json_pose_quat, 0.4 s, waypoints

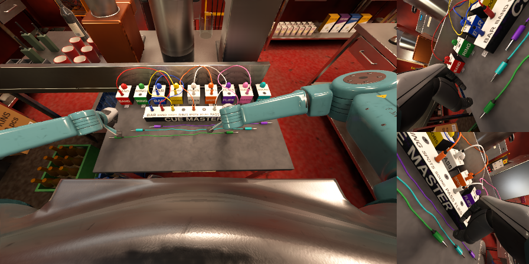R 435 -152 78, 1 -34 -94, 100 4 0, 13, tips 15 27 124, 15 66 125, 7 44 74. L 415 396 77, 1 34 -94, -100 1 0, 13, tips 15 -27 124, 15 -67 125, 6 -43 74. Base. Head 0 62. Camera 93 0 612, 47 0 -88, 0 -100 0
{"right": {"position": [0.435, -0.152, 0.078], "rotation": [0.124, 0.681, 0.711, -0.120], "gripper": 0.013, "thumb": [0.015, 0.027, 0.124], "index": [0.015, 0.066, 0.125], "middle": [0.007, 0.044, 0.074]}, "left": {"position": [0.415, 0.396, 0.077], "rotation": [0.124, -0.692, 0.701, 0.121], "gripper": 0.013, "thumb": [0.015, -0.027, 0.124], "index": [0.015, -0.067, 0.125], "middle": [0.006, -0.043, 0.074]}, "base": [0.000, 0.000, 0.000], "head": [-0.001, 1.084]}

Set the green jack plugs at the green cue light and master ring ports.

{"right": {"position": [0.407, -0.150, 0.035], "rotation": [0.257, 0.630, 0.694, -0.235], "index": [0.015, 0.067, 0.125]}, "left": {"position": [0.386, 0.392, 0.033], "rotation": [0.247, -0.661, 0.664, 0.246]}, "head": [-0.001, 1.081]}
